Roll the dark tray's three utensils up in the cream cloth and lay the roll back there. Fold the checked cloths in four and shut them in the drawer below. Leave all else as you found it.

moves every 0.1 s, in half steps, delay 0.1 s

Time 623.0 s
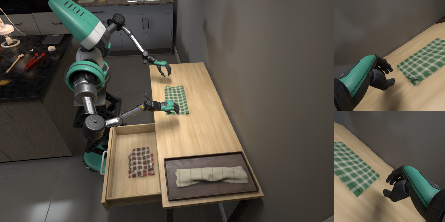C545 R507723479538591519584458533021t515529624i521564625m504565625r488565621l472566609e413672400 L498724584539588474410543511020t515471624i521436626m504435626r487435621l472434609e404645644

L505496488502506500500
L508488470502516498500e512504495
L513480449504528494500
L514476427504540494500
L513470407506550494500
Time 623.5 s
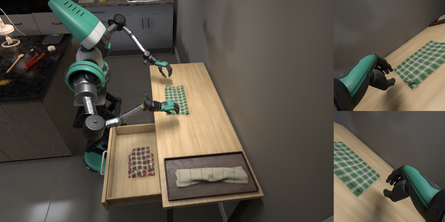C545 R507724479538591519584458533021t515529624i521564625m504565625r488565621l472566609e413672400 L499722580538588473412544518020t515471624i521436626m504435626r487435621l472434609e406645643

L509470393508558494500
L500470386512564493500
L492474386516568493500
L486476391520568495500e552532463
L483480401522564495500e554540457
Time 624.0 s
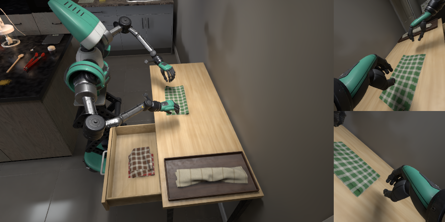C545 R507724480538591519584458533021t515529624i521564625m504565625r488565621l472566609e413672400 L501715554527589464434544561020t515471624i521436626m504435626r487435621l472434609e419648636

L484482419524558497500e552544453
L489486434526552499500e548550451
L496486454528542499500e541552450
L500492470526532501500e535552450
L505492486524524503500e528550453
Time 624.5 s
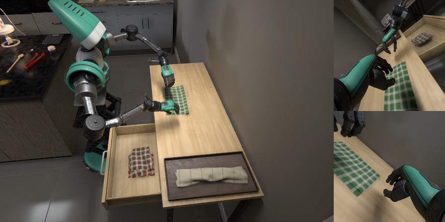C545 R507724479538591519584458533021t515529624i521564625m504565625r488565621l472566609e413672400 L498711532511597477479525595020t515471624i521436626m504435626r487435621l472434609e432660624

L508496498522518505500e524550455
L508498506520510507500e518544459
L507500512518506507500e512538465
L507500512514502507500e509530472
L503502512510502505500e507522478
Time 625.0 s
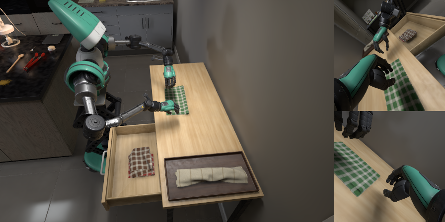C545 R507724479538591519584458533021t515529624i521564625m504565625r488565621l472566609e413672400 L500710532503600495492505600020t515471624i521436626m504435626r487435621l472434609e437671614

L500502508506500504500e503514488
L500500504e502506494
hold
hold
hold
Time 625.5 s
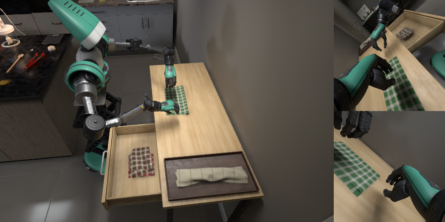C545 R507724479538591519584458533021t515529624i521564625m504565625r488565621l472566609e413672400 L500711534500600500492500600020t515471624i521436626m504435626r487435621l472434609e438675611

R506496506498492502500t500496500i500505500m500505500r500505500l501505500 Lt500503500i500497500m500497500r500496500l500496500
R515490515494486504500t500490500i500510500m500510500r500511500l501511500 Lt500509500i500491500m500491500r500491500l500491500
R525484525492478506500t500485500i500515500m500514500r500511500l500515500 Lt500514500i500486500m500486500r500486500l500487500
R530482531492472508500t500486500i500513500m500513500r500512500l501510500 L502500500t500515500i500485500m500486500r500486500l501486500
R532480534492468508500r500509500l500506500 Lt500510500
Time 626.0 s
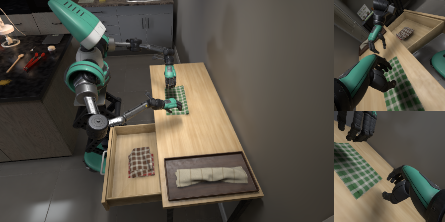C545 R510722482534592519582461542038t515521624i521573625m504574625r488574621l473576609e416672402 L500711534500600500492500600035t515478625i521428626m504428626r487427621l472425610e438675611

R532480536490468509500l500504500 L502500500
R530482539490468509500
R526482541492468508500
R524484543492468506500 L500500500
R524484543490468507500
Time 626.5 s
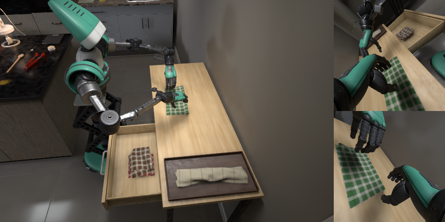C545 R517718492521596520570471566055t515512624i521581625m504582625r488582621l472584609e429672409 L500711534500600500492500600055t515488625i521418626m504418626r487418621l473416609e438675610

R522486545490468507500 L502500500
R520486547490468507500 L502500500502500502500
R518490547490468507500
R519490549490468505500 L500498500500500500500
R517490551490468503500e547494560 L502498500
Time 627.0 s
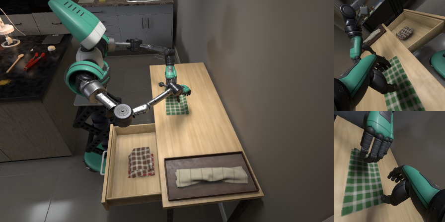C545 R523714505509598515547483587055t515512624i521581625m504582625r488583621l472584609e443674422 L501711534499600501492499600055t515488625i521418626m504418626r487418621l473416609e439675610

R517490553490468501500e545490564
R515492553490468503500e544490570
R515492555490470503500e542490578 L500500500
R515492557490470503500e538486584 L502500498
R513492559490468503500e535482592
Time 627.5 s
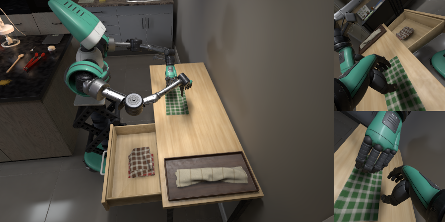C545 R526712519503600508520492598055t515512624i521581625m504582625r488583621l472584609e454672440 L501711534500600500492500600055t515488625i521418626m504418626r487418621l473416609e439675610

R509496562490468503500e533478600
R509494562490470503500 L502500500
R509496550492476500500
R504498536494482500500
R501500516
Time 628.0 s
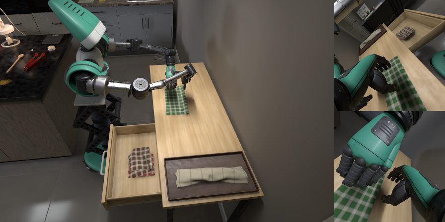C545 R528711533500600501495499600055t515512624i521581625m504582625r488583621l472584609e461667465 L502711534500600500492500600055t515488625i521418626m504418626r487418621l473416609e439675609

hold
hold
hold
hold
R500510502e500522504 L500510502e500528494
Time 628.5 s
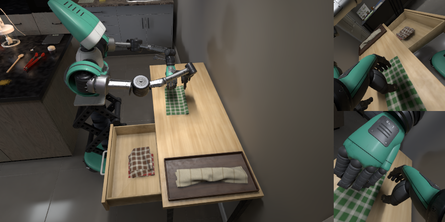C545 R528711534500600500493500600055t515512624i521581625m504582625r488583621l472584609e461665470 L502711533500600500492500600055t515488625i521418626m504418626r487418621l473416609e439675609

R500528502e502554506 L500526500e501562488
R500548500500500502500e504578504 L500546498500500502500e501586484
R504556498e504586502 L502556500e501590486
R502554500e504582502 L502554500e501584490
R500546502e506574498 L500544500e504570492
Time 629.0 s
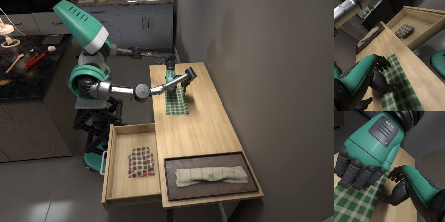C545 R529722534499600500493500600055t515512624i521581625m504582625r488583621l472584609e462679471 L502722534499600500492500600055t515488625i521418626m504418626r487418621l473416609e439690606

R498536500e506566498 L498536500e506564496
R498536500e506566498 L498536500e506562496
R498536500e506568500 L500536500e506564494
R500526500e508566500 L500526498e510562493
R500508500500500498500e506550504 L500510498500500498500e508546492
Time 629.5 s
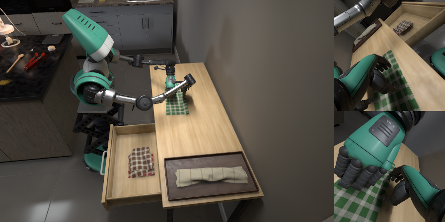C545 R528732534499600500493500600055t515512624i521581625m504582625r488583621l472584609e463698470 L502731534499600500492500600055t515488625i521418626m504418626r487418621l473416609e440707605

Re502522504 L500498500e504522494
R498492500
hold
hold
R500510500 L500510498
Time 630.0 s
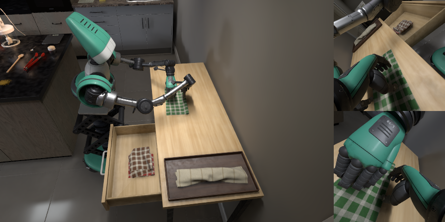C545 R528732534500600500493500600055t515512624i521581625m504582625r488583621l472584609e464704471 L502732533500600500492500600055t515488625i521418626m504418626r487418621l473416609e441713604

R502516500 L502516498
R502524498 L502524496
R502528498 L502528496500502500500
R502532498 L502532494
R502530500 L502530496
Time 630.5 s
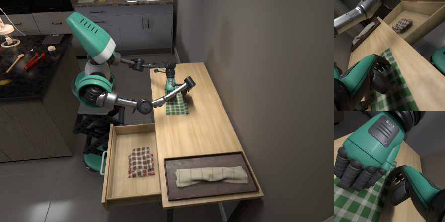C545 R529737534500600500493500600055t515512624i521581625m504582625r488583621l472584609e463705471 L502737533500600500493499600055t515488625i521418626m504418626r487418621l473416609e440715603

R502526500 L500526496
R500518500 L500518498498500500500
L500508498
R500502500
hold
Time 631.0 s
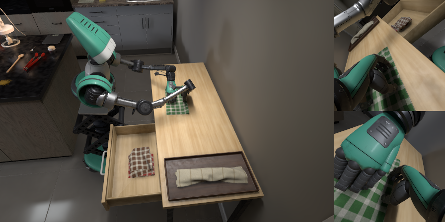C545 R529742534500600500493500600055t515512624i521581625m504582625r488583621l472584609e462707471 L503742532500600500493500600055t515488625i521418626m504418626r487418621l473416609e439717602

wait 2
R500500500 L500502500
R500504500 L500504500
R500506500 L500506500
R498506500 L500506500
R500506500500500502500i500501500
R500508498 Li499500500
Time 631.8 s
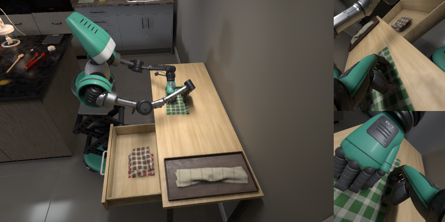C545 R529743534500600500493500600055t515511624i521581625m504581625r488583621l472584609e462707471 L503743532500600499493501600055t515488625i521418626m504419625r487418621l473416609e439717602

Li499500499m500499500
Rm500501501
R500506500
Rt500501501
Ri501501500m501501501 Lm500499500
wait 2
Rt500504499i500495500m500495500r500495500l500495500 Lt500495500i500505500m500505500r500505500l500504500
L500506500
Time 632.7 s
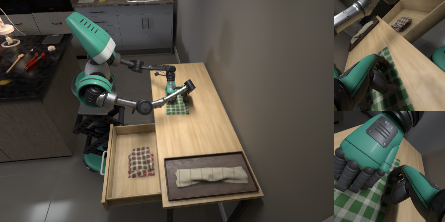C545 R529742534500600500493500600055t515512625i522582625m504581625r488583621l472584609e462707472 L503743532500600500493500600055t515489624i521418625m504418625r487418621l473416609e439717602

Rt500504500i499495500r500495500 Lr500505500
Rt500504500i500495500m500495500r500495500l500496500 Lt500495500i500504500m500505500r500505500l500504500
Rt500504500i500495500m500495500r500495500l500495500 Li500504500m500505500r500505500
Ri500495500m500495500r500495500 Lt501495500m500505500r500505500l500504500
Rt500505500i500495500m500495500r500495500l500495500 Lt501495500i501504500m500505500r500505500l500503500
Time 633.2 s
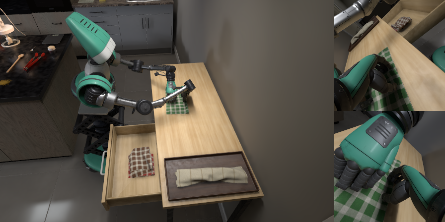C545 R529742534500600500492500600045t515515624i521575625m504575625r488575621l472577609e462707472 L502743532500600500493500600045t514485625i520424625m504425625r487426621l473422609e439717602

Ri500495500m500496500r500495500l500495500 L500504502t501495500m500505500r500505500l500504500
Rt500505500i500495500m500496500r500495500l500495500 Lt500495500i500504501m500505500r500505500l500504500
Rt500505500i500495500m500496500r500495500l500495500 L502506500t500494500i500504501m500505500r500505500l500504500
Rt500505500i500495500m500496500r500495500l500495500 Lt500494500i500504500m500505500r500505500l500504500
Rt500505500i500495500m500496500r500495500l500495500 Lt500494500i500506500m500505500r500505500l500505500
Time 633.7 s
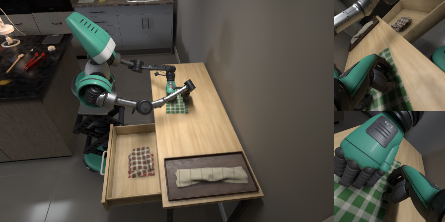C545 R529742534500600500492500600036t515519624i521570625m504569625r488568621l472570609e462707472 L502743532500600500493500600036t515481625i521428625m504431625r487432621l473427609e439717602

Rt500506500i500495500m500496500r500495500l500495500 L500506502t500494500i500506500m500505500r500505500l500505500
Rt500506500i500495500m500496500r500495500l500495500 Lt500493500i500505500m500505500r500505500l500505500
Rt500507500i500494500m500496500r500495500l500495500 Lt501493500i500506500m500505500r500505500l500505500
Rt500507500i500494500m500496501r500495500l500495500 Lt501493500i500507500m500506500r500505500l500505500
Rt500507499i500494499m500496500r500495500l500494500 Lt501492499m500506499r500505500l500506500
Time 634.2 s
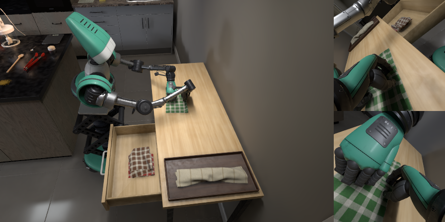C545 R529742534500600500493500600023t515524625i521562626m504563625r488560621l472562609e462707472 L502742532500600500493500600022t514474625i521436626m504438626r487441621l473435609e439717602

Rt500508499i500494499m500495500r500495500l500494500 Lt501496499i500508499m500507499r500505500l500506500
Rt500508500i500494500m500495500r500495500l500494500 L502506502i500509499m500507499r500505500l500506500
R500506500m500495500r500495500l501494500 Lm500506499r500505500l500506500
Rt500507500i500494500m500495500r500495500l501494500 Li500507499m500506499r500506500l500506500
Rt500509499i500493499m500495500r500495500 Lt500499500i500507499m500506499r500505500l500506500
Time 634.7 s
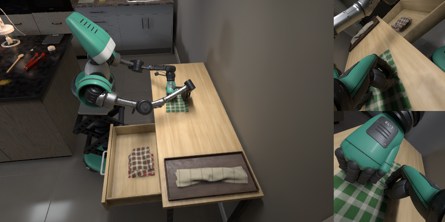C545 R529742534500600500492500600011t515531625i521556626m504557625r487553622l472554609e462707472 L503742532500600499493501600011t515471625i521444626m504445626r487447622l472443610e439717602

R502508498t500504499m500494500r500496500 Lm501506500l500505500
Ri499497499m500494500 L500506502i499506499m501506500
R502508498t500506499i499496499m500498499 Lt501491498m501503498
Rt501517496i498491497m500497498 Lt502480495i499509497m500505497
Rt502526491i498485494m500495496 Lt503471490i499512494m500507495
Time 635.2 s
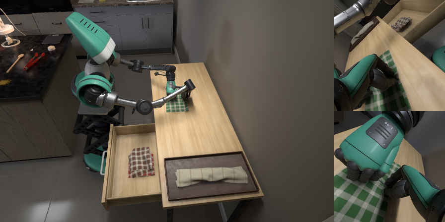C545 R529742534500600500492500600005t515532626i522553626m504551626r487547622l473549609e462707472 L503742532500600499493501600006t514472625i521450626m504450627r487452622l472451610e439717602

Rt503531487i498481492m500492496 Lt504471490i498513494m501508496
Rt503530487 Lt503472489m501509495
R502506498 Lm501510495
Lt503472489
Lm502511495
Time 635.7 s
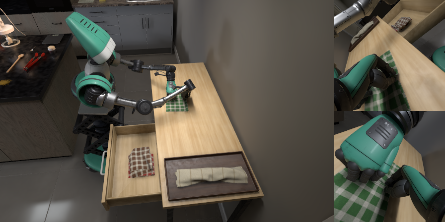C545 R529742534500600500492500600001t515536625i521553626m503552626r487547622l473549609e462707472 L503742532500600500493501600001t515467624i526453625m503449626r487452622l472451610e439717602

R502508498 Lt504471489
hold
hold
R502506496
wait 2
R502508498 L500506500
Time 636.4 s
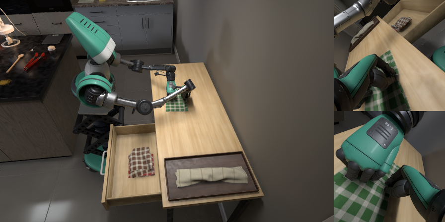C545 R529742534500600500492500600001t515536625i521553627m503552626r487547622l473549609e462707472 L503742532500600500493501600001t515467625i526452625m506449627r487452622l472451610e439717602

hold
hold
R502506498
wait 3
R502508498
hold
hold
R502500498 L500498502
R504492498 L500490502
R504482498 L500480502
R502472500 L498470500i493513494
R500466500 L498466500502498500500
R500466500500500498500 L498466500
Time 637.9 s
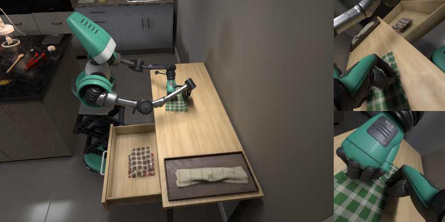C545 R529739534499600500493500600001t515536625i521553627m503552626r487547622l473549609e463705472 L503739532500600500493500600001t515467625i525452625m506449627r487452622l472451610e440716602

R500468500 L498468500i497515493
R500470498 L500468500
R500468498 L500468500i498516493
R500468498 L498466500
R498468500 L498466500
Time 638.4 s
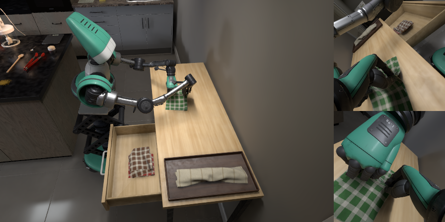C545 R529731533500600500493500600001t515536625i521553627m503552626r487547622l473549609e464702471 L503730532500600501492499600001t512466625i520451625m506449627r487452622l472451610e442712602

R498468500 L498468500
R498468500 L498468500
R498468500 L496468498
R496468500 L496468498500500502500
R496468500 L496468500
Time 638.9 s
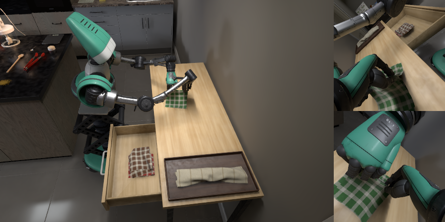C545 R529723533500600500493500600001t515536625i521553627m503552626r487547622l473549609e465699472 L502723532500600500492500600001t513467625i522452625m506448627r487452622l472451610e444709602

R496468498 L496468500
R496468500 L494468500
R496468500e506480494 L494466500
R494466500e505476488 L494466498
R496466498e505478490 L494468498
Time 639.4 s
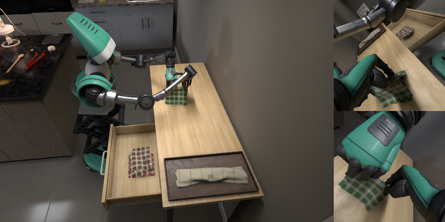C545 R528714533500600500493500600001t515537625i521553627m503552626r487547622l473549609e466695471 L501714532499600500492500600001t513467625i522452625m506448627r487452622l472451610e446705601

R494468498e504482496 L494468498
R494470500e504480494 L492468500
R494468500e504476492 L494468500
R494474498e504482494 L494476500
R496480498 L496482498
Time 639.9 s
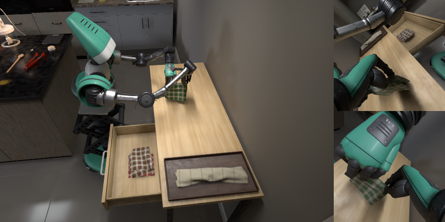C545 R527706533500600500493500600001t515537625i521553627m503552626r487547622l473549609e467690469 L500705532499600500492500600001t513467625i522452625m506448627r487452622l472451610e448702600

hold
L498496500
hold
hold
hold
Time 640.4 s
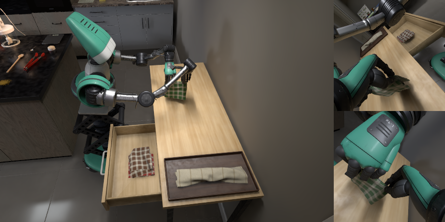C545 R526703533500600500493500600001t515537625i521553627m503552626r487547622l473549609e467689469 L499703532499600500492500600001t513467625i522452625m506448627r487452622l472451610e448700600

hold
hold
hold
hold
hold
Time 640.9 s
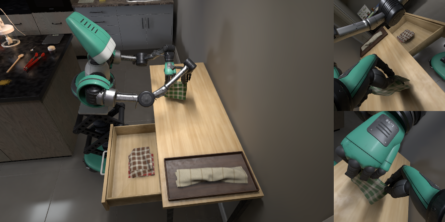C545 R526704533500600500493500600001t515537625i521553627m503552626r487547622l473549609e467689469 L499703532499600500492500600001t513467625i522452625m506448627r487452622l472451610e448700600

hold
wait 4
B499501500
B494507500
B486515500
B481521500
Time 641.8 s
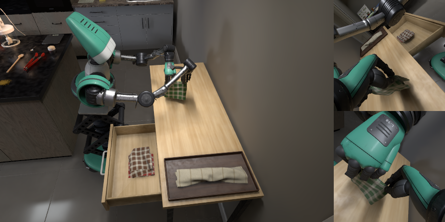C545 R526704533500600500493500600001t515537625i521553627m503552626r487547622l473549609e467689469 L499703532499600501492499600001t513467625i522452625m506448627r487452622l472451610e447700601

B483519500
B490511499
B497503494
B501499484
B502498470
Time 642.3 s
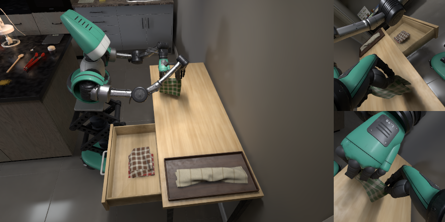C545 R517703541501600499493501600001t515537625i521553627m503552626r487547622l473549609e459688476 L490703539500600500493500600001t513467625i522452625m506448627r487452622l472451610e440700607

B501499458
B500500447
B499501438
B499501429
B500500423
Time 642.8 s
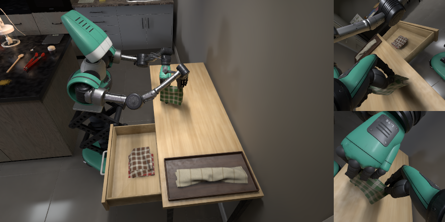C545 R518703515500600500509500600001t515537625i521553627m503552626r487547622l473549609e450688461 L491703518499600500509500600001t513467625i522452625m506448627r487452622l472451610e452700594

B500500420
B500500419
B500500420
B500500424
B500500430
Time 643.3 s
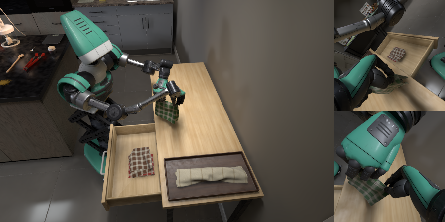C545 R508704473500600500536500593001t514537625i521553627m503552626r487548622l473549609e427689441 L483703484499600501536500593001t514467625i522452625m506449627r487452622l472451610e467700567

B500500437
B500500446
B500500457
B500500469
B500500482
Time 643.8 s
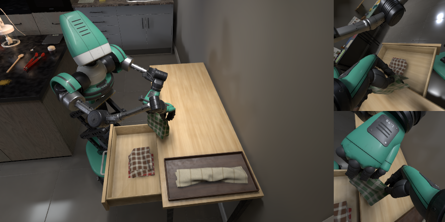C545 R493704444500600500555500583001t514537625i521553627m503552626r487548622l473549609e407689430 L471703460500600501555499583001t514467625i522452625m506449627r487452622l472451610e473700545

hold
hold
hold
R500498500
hold
